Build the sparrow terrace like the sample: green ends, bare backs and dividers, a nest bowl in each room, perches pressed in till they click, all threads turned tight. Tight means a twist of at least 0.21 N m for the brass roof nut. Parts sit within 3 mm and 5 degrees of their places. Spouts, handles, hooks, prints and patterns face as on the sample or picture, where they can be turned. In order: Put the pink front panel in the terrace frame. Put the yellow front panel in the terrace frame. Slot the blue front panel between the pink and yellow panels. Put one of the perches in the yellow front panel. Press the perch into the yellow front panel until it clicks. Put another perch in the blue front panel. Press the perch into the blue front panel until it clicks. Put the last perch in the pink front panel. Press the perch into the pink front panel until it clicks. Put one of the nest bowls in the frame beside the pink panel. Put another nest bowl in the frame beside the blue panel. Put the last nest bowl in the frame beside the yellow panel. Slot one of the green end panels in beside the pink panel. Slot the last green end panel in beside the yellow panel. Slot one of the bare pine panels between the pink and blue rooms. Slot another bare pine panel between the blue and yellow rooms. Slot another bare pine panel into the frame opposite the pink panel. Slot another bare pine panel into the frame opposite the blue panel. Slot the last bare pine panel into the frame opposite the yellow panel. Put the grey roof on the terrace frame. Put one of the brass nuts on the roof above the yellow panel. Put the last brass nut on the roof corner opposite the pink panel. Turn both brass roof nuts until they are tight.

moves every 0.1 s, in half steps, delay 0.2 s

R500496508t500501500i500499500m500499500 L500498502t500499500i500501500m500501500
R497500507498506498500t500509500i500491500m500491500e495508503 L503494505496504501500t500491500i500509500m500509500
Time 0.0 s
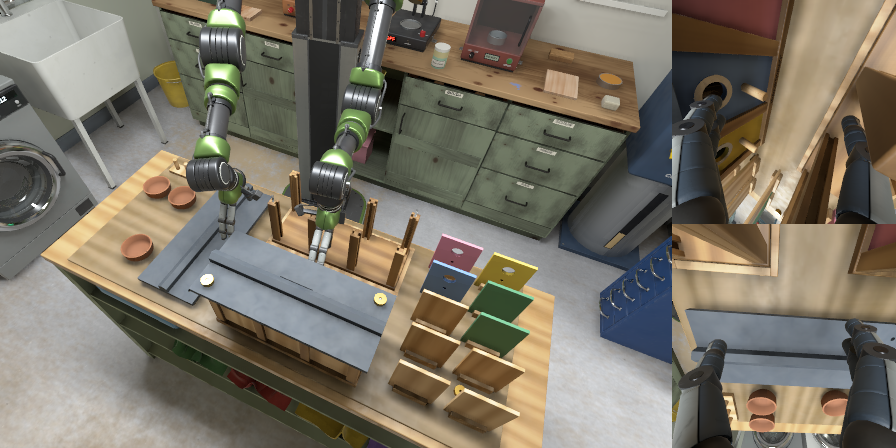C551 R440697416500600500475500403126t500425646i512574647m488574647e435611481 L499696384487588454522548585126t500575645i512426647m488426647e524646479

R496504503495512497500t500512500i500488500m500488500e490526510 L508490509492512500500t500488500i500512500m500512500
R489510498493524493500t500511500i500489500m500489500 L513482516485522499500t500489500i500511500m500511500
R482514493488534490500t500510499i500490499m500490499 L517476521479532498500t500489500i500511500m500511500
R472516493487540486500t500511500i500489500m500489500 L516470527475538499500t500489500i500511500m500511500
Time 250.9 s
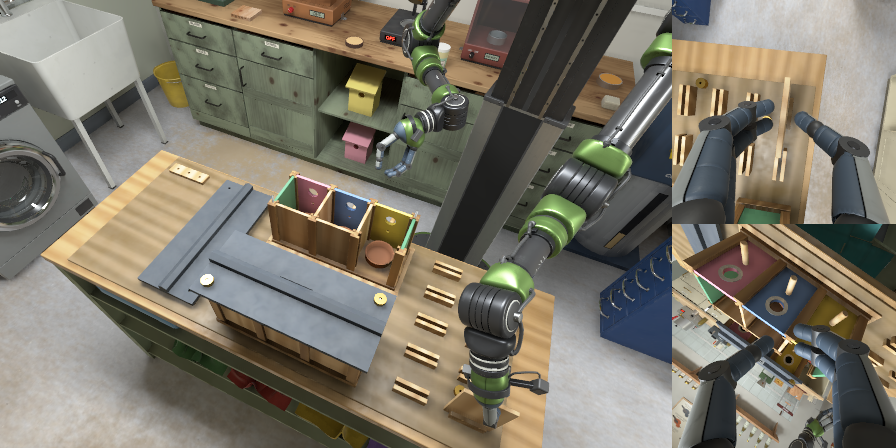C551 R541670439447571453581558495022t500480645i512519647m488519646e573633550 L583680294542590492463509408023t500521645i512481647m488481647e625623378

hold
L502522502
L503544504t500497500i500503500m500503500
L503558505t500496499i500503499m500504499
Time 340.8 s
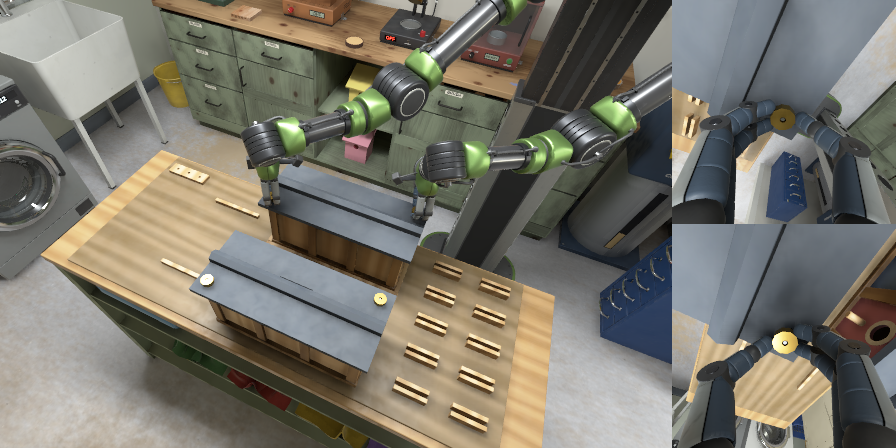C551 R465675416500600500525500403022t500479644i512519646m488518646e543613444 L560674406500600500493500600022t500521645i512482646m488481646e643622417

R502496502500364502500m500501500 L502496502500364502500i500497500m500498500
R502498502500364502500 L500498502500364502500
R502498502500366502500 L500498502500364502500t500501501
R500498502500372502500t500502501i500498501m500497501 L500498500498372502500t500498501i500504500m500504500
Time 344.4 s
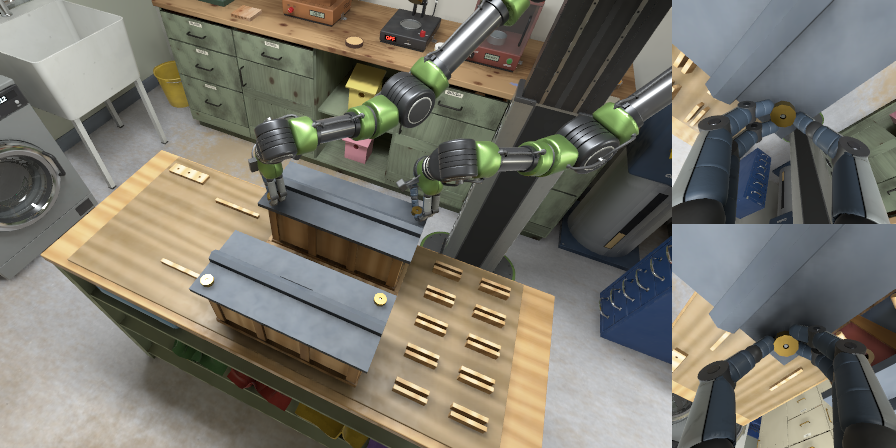C551 R466675416500600499540499408017t500482643i512513645m488519646e548621447 L561674407500600499477501597016t500518644i512481646m488489645e648627418

R496496501t500498500i500506501m500501500 Lt500504500i500500499m500495500
R500496502t500499500 Lm500496500
R502496502500502500500
hold
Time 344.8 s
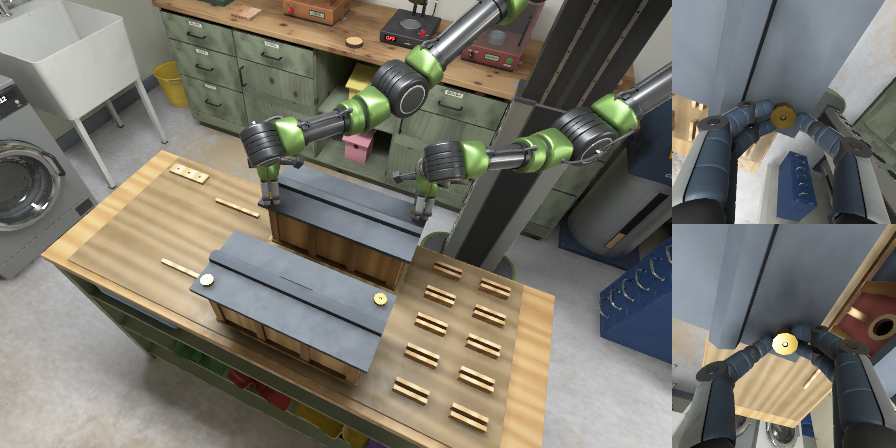C551 R465675416500600500511500401022t500480644i512518646m488519646e542611443 L560674406500600500508500600022t500521644i512480646m488484645e641620416

hold
R505496503500462500500 L504498501500462500500m500502500
R504496501500424500500t500499500m500501500 L502498502500424500500t500499500i500499501m500501500
R505498503500396500500 L502500502500396502500i500499500m500502499
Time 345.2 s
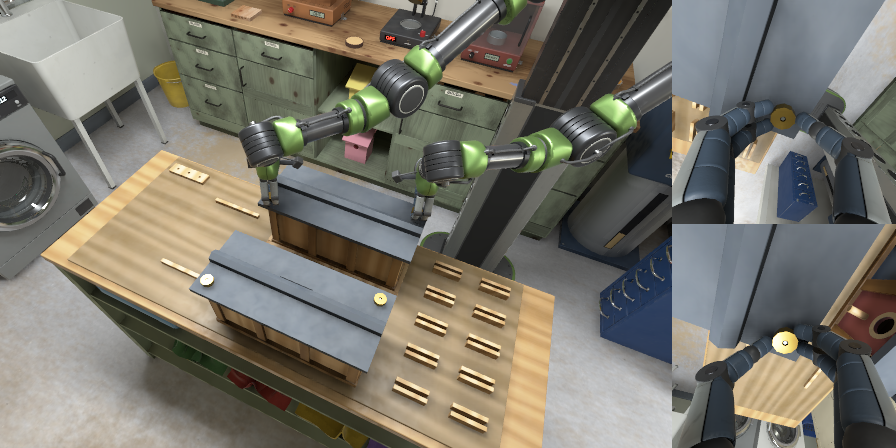C551 R465674416500600500511500401024t500479644i512519646m488521646e542611443 L560674406500600500507500600024t500522644i512480646m488481645e641620416

R505496503500390500500 L503498504500390502500
R505496503500390502500i500498500 L505498503500388502500
R502496502500396502500t500501501i500502501m500496500 L503498504500396502500t500503501i500503501m500498501
R502498502500426502500 L500498502500426502500m500497501
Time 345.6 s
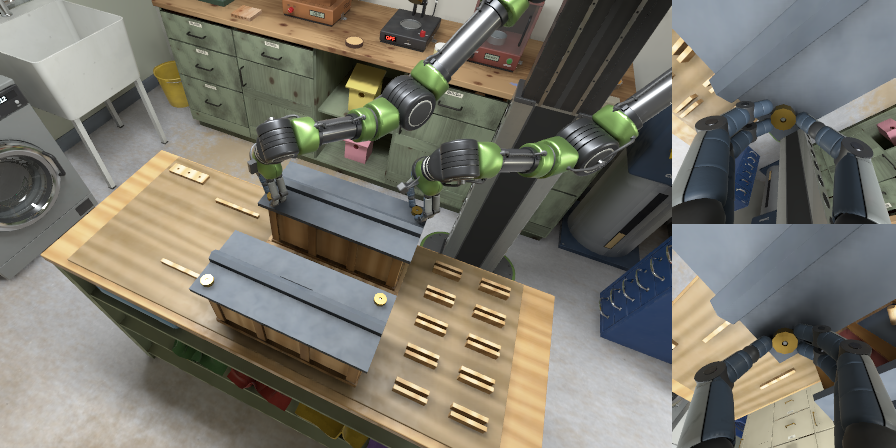C551 R465674416501600500565499424025t500478644i512519646m488521646e550623447 L560674406500600500449500586024t500521644i512479646m488482645e649629418

Rt500502501m500495500
Rt500503501m500501500 L502498500500488500500t500496499i500503499m500502500
R502500502500504500500t500503499i500496499m500497499 L504500501500504500500t500483494i500512495m500512496
R503498504500536500500t500512495i500489496m500490496 L504500501500538500500t500473488i500521491m500521492
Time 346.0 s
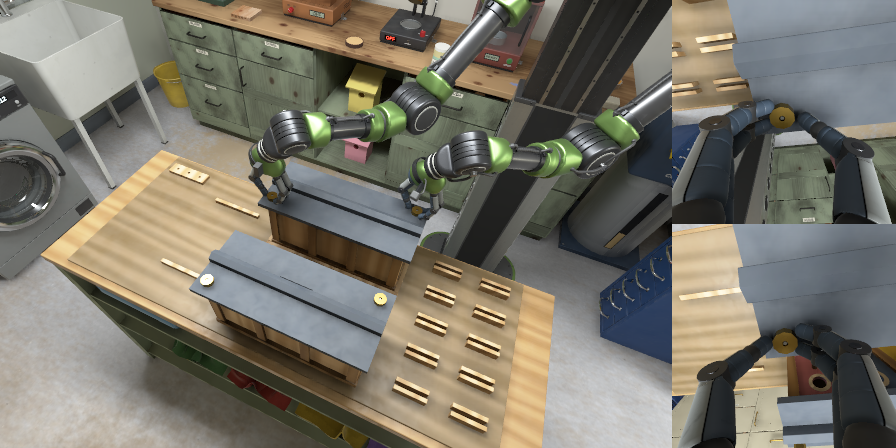C551 R465674416500600500590500456024t500479645i512521646m488519647e555630452 L559674406500600500419500559027t500524645i512481647m488480646e655635422

R505498503500574500500t500516493i500486495m500485495 L505498503500574500500t500473487i500523490m500522491
R505496503500600500500t500513494i500489496m500487495 L505496503500600500500t500479490i500519492m500517493
R504496501500610500500t500515494i500488497m500485495 L504496501500610500500t500483493i500516494m500514495
R504496501500612500500t500518492i500486495m500483493 L504496501500612500500t500481492i500517493m500516494
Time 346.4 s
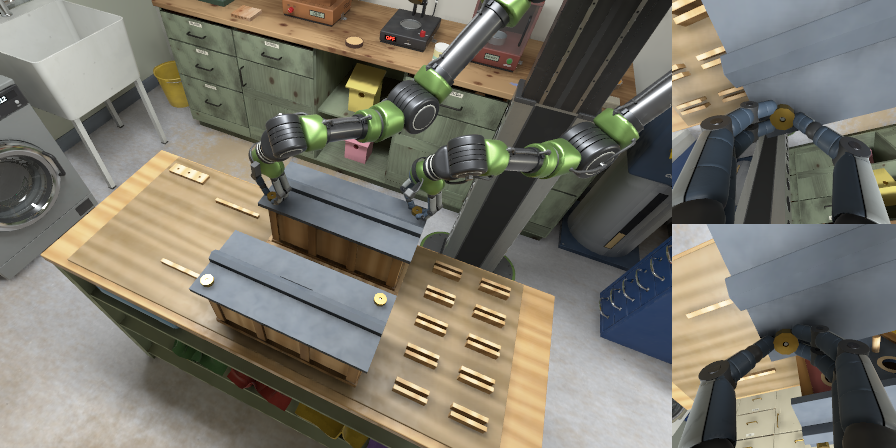C551 R465675416500600500575500434018t500482644i512517645m488517646e553628450 L560674406500600500437500578016t500518643i512484645m488484645e653633420

R504494501502606502500t500521490i500484494m500481492 L504496501502606500500t500478490i500520492m500518493
R505494503502574502500t500524488i500482492m500479491 L505496503502574500500t500475488i500522491m500520492
Rt500519491i500486494m500483493 L502496502502538500500t500480491i500518493m500515494
R502494502500512500500t500506498i500495499m500494499 Lt500493498i500507498m500505499
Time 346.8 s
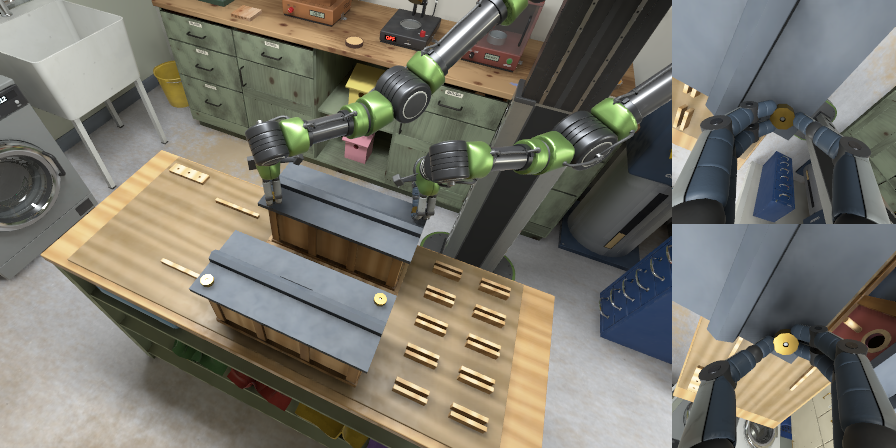C551 R465675416500600500520500402017t500483644i512516645m488517646e545616445 L560674407500600500497500600016t500518643i512483646m488485645e644623417

Rt500499500i500501500m500501500 Lt500501500i500499500m500499500
Rt500498500i500503500m500502500 Lt500502500i500498500m500497500
R502496502t500497500i500504500m500503500 L502498502t500503500i500497500m500496500
Rt500496500i500504500m500504500 Lt500503500i500497500m500496500
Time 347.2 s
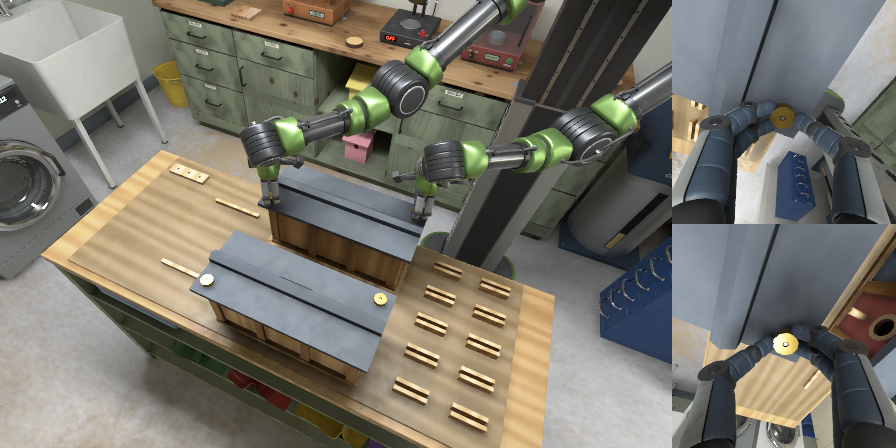C551 R466674416500600500511501401020t500481644i512517646m488519646e542612443 L560674406500600500507500600020t500519644i512482646m488484646e641620416

Rt500494501i500507501m500506500 Lt500503500
Ri500508501 Lt500501500m500498500
R504496501500494500500t500499501i500502501m500501500 L504498501500496500500t500496499i500502499m500502499
R504496501500464500500 L504498501500464500500t500498501i500499500m500499500
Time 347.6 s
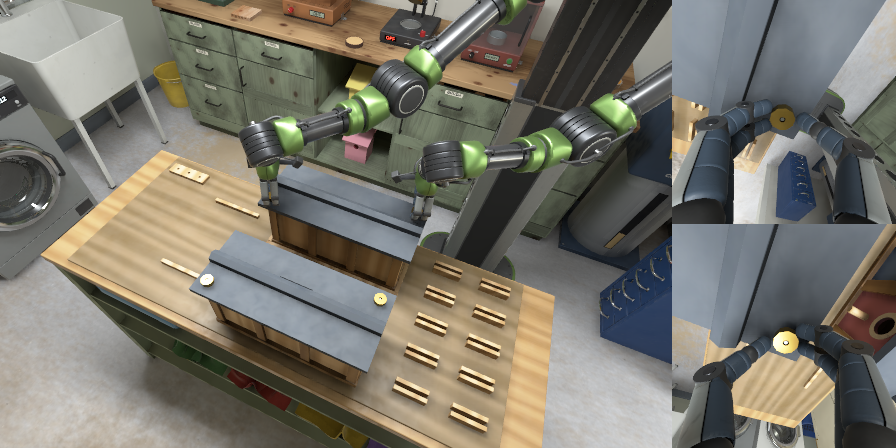C551 R465674416500600500510500401030t500476644i512523646m488523646e542611443 L560674407500600500507500600027t500523644i512479646m488479646e641620416

R504498501500428500500 L504498501498428500500t500500501m500499501
R504498501500402500500 L504498501500402502500
R504496501500398500500t500503500i500496500m500497500 L504498501500398502500t500499501i500503500m500502501
R504496501500428502500t500504500i500495500m500496500 L502498502500428502500t500498501i500504500m500504500
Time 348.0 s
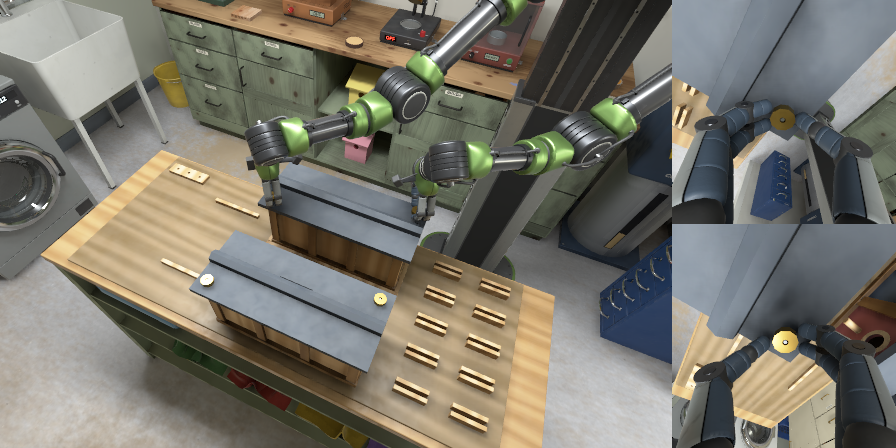C551 R465674416500600500536500407031t500476645i512524647m488524646e545616444 L560674406501600500481500598026t500521644i512478646m488479646e644623417

R502498502500464502500i500495500m500496500 L503498504500462502500t500497501m500505500
Rt500504500i500495500m500496500 Lt500496500i500504500m500504500
R502500502500504500500t500504500i500496500m500496500 L502500502500504500500t500496498i500503499m500503499
R502498502498544500500t500499500i500499500m500501500 L502500500500546500500t500488495i500510497m500509497
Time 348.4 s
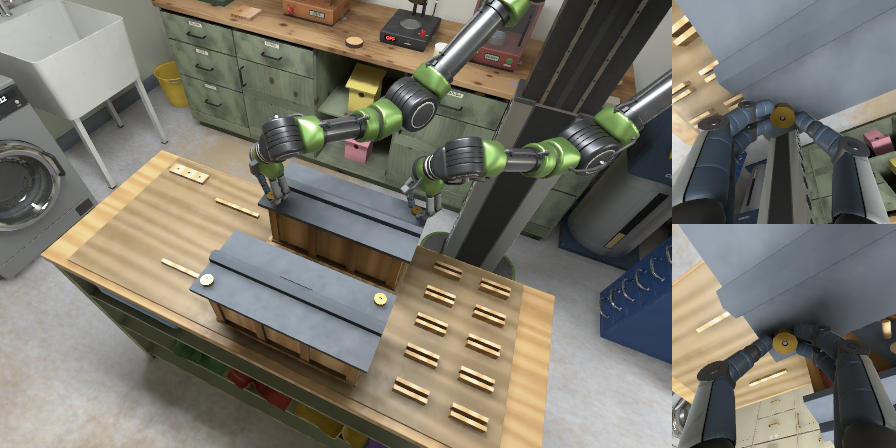C551 R465674416500600500569500428023t500479645i512519647m488520646e551625448 L560674407500600500444500583022t500520645i512481646m488482646e651631419

R504496501498582500500t500509497i500492497m500493498 L504500501500584500500t500481491i500516494m500515494
R504496501500576502500t500519491i500485493m500486494 L504498501500576500500t500480491i500516493m500515494
R502496502502544502500t500528485i500479490m500479491 L502496502500544500500t500478489i500520492m500516493
Rt500529485i500478490m500477490 Lt500476488i500524490m500516493
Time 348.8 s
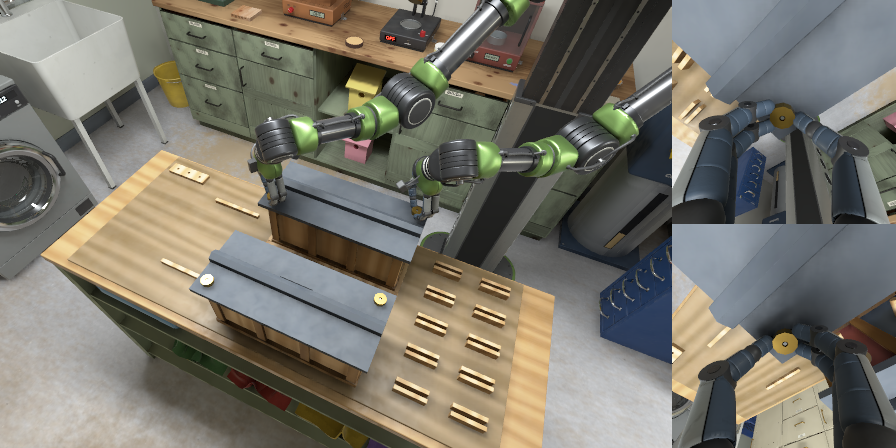C551 R465674416500600499546499411020t500481645i512517646m488518646e549621447 L560674407500600500470500596017t500518644i512481646m488485645e648628418

Rt500528485m500476490 L498496500t500473486i500526488m500517492
hold
Rt500521490i500484494m500481493 Lt500479491i500521492m500513495
Rt500507497i500495498m500493498 Lt500493497i500507498m500505498
Rt500499500i500501500m500501500 Lt500501500i500499500m500499500
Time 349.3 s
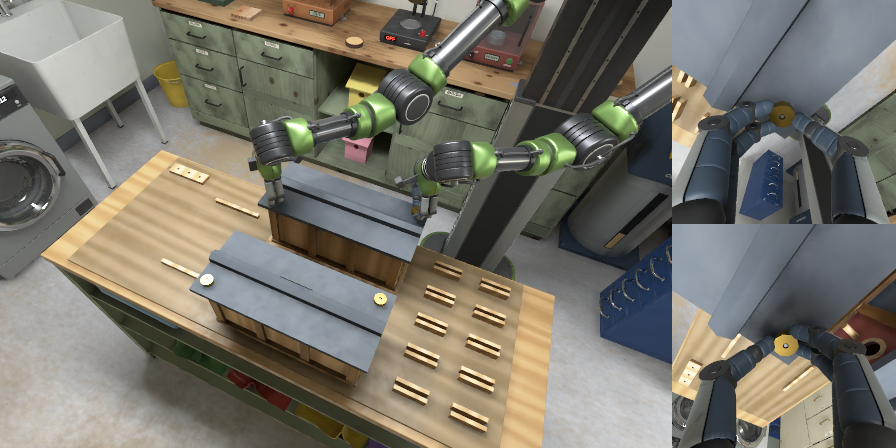C551 R466675416500600500535500406017t500483644i512515645m488518646e546618445 L560674407500600500481500598016t500517643i512481646m488487645e646625417

Rt500498500i500502500m500502500 Lt500502500i500498500m500498500
Rt500498500i500503500m500503500 Lt500503500i500497500m500497500
Rt500497500i500504500m500504500 Lt500504500i500496500m500497500
Rt500494500i500508500m500505500 Lt500507501i500496500m500492500
Rt500493501i500509500 Lm500491500
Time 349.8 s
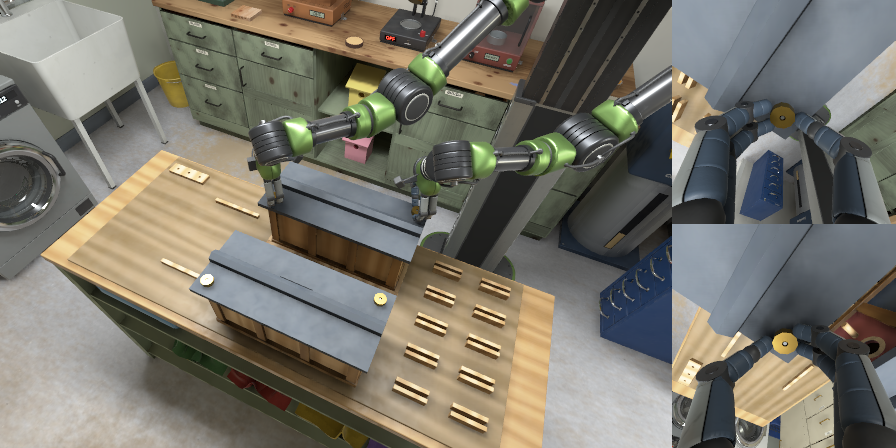C551 R465674416500600500535501406024t500479644i512518646m488521646e546617445 L560674407500600500482500598023t500520644i512478646m488482646e645625417

Rt500496501i500506500m500503500 Li500498500m500491501
Ri500502500 Lt500502501m500496501
Lm500499501
hold
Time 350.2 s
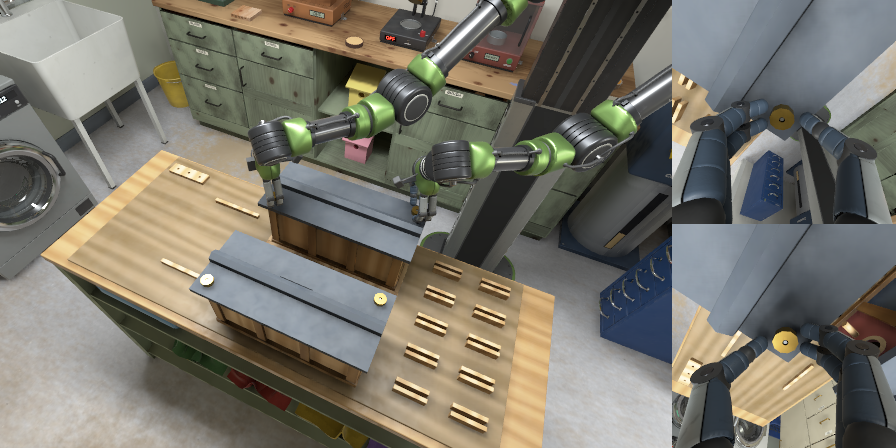C551 R465674416500600500535501406036t500473645i512526646m488525646e546618445 L560674407500600500482500598035t500526645i512475646m488474646e645625417

Lm500501500
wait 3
R505476505t500495500i500505500m500505500 L505478503t500504500i500495500m500496500
R508456509t500490500i500509500m500510500 L507458507t500510500i500490500m500491500
R512434520 L512438520t500509500i500491500
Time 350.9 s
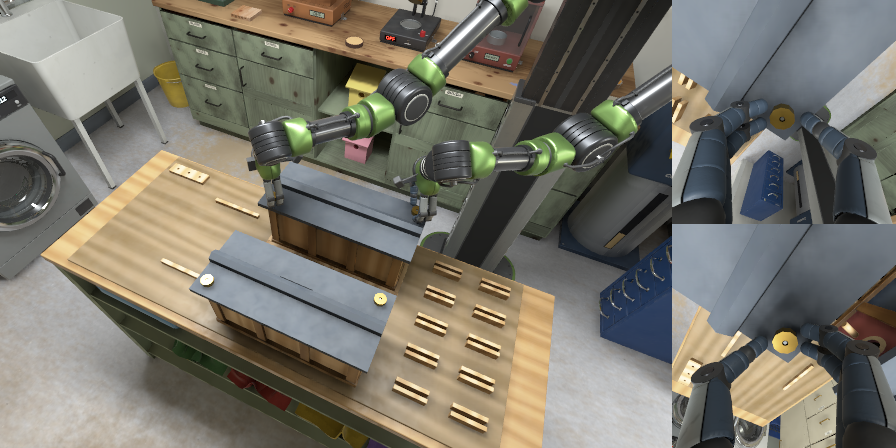C551 R465674416500600500535501406036t500473645i512526646m488526646e546618445 L560674407500600500482500598036t500527645i512474646m488473647e645625417

R519426535 L520432537
R527426550 L527434554
R531436561 L534442567
R528448558 L537448570
